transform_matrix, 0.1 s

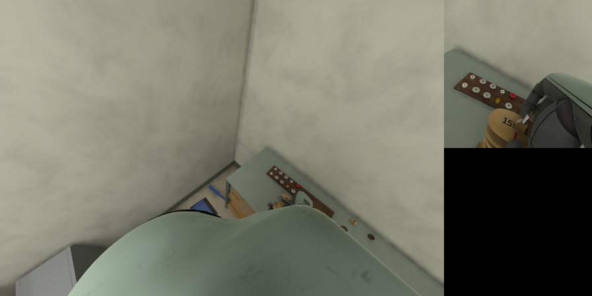R 38 -474 210, 19 0 -98, -1 -100 0, 22, tips 22 27 129, 23 84 131, 8 53 81, -14 50 72. Base. Head -40 54. Camera 87 -47 1020, 46 -38 -81, -64 -77 0
matrix: 0.982 -0.006 0.191 0.038 -0.006 -1.000 0.000 -0.474 0.191 -0.001 -0.982 0.210; gripper: 0.022; thumb: 0.022 0.027 0.129; index: 0.023 0.084 0.131; middle: 0.008 0.053 0.081; ring: -0.014 0.050 0.072
base: 0.000 0.000 0.000
head: -0.691 0.936

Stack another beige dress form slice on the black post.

matrix: 0.980 -0.006 0.197 0.039 -0.005 -1.000 -0.006 -0.474 0.197 0.005 -0.980 0.197; gripper: 0.020; thumb: 0.022 0.028 0.128; index: 0.023 0.082 0.130
base: 0.000 0.000 0.001
